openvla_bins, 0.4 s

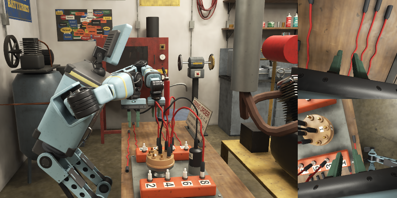R -70 119 1247, 1 100 0, -100 2 -10, 25. L 46 107 1793, -2 92 39, 100 -2 9, 25. Base. Camera 1407, -1 -98 -22

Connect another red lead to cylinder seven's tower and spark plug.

139 120 180 94 129 124 59 133 122 188 163 127 129 59 128 128 128
